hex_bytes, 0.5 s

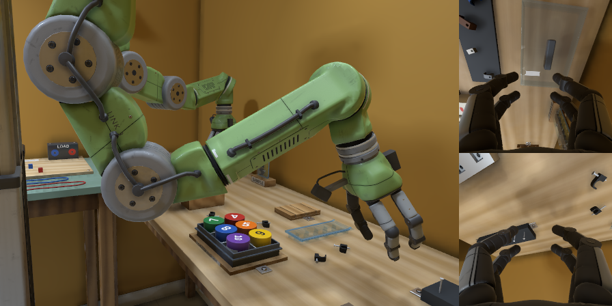R 268 230 533, 43 90 7, -17 0 99, 55, tips 19 -36 147, 18 35 147, -18 35 146, -18 -35 146. L -10 246 1272, 4 100 -3, 84 -2 55, 55, tips 18 35 147, 18 -36 147, -18 -35 147, -18 35 146. Base. Camera 333, 1 19 98, 100 -4 0

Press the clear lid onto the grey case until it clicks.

8018097FC80080080090A800800800800800800800800800800800800A3E90C88485B8528C38FF800800800800800800800800800800800800800800800
